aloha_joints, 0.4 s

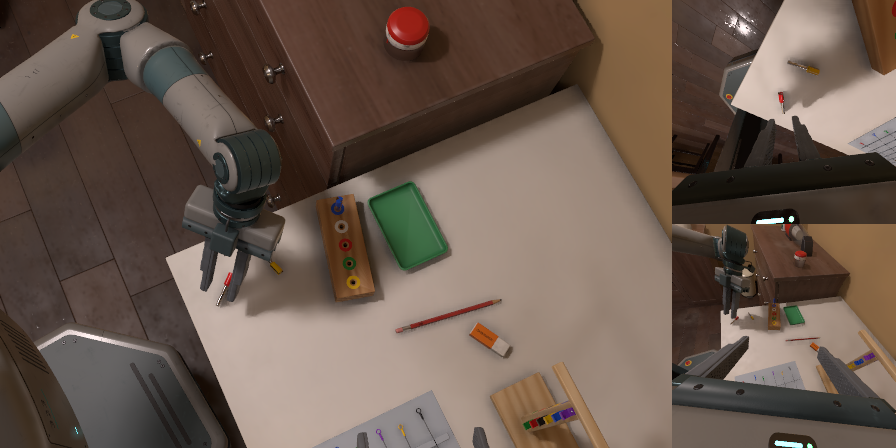R joints 32 73 1 128 -69 77 -12, 473 -306 266, 37 66 -65, 87 -49 -1, 128. L joints 63 27 -63 124 -82 98 130, 383 31 56, -36 -26 -90, 59 -80 0, 31. Torso joints 610. Camera 293 -265 1323, 22 22 -95, 84 -53 7
[1.103, 0.475, -1.100, 2.157, -1.427, 1.708, 2.276, 0.24, 0.560, 1.271, 0.021, 2.239, -1.200, 1.351, -0.204, 1.00, 0.610]

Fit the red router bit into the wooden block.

[1.049, 0.481, -1.138, 2.139, -1.496, 1.690, 2.214, 0.17, 0.559, 1.271, 0.021, 2.239, -1.200, 1.351, -0.204, 1.00, 0.610]
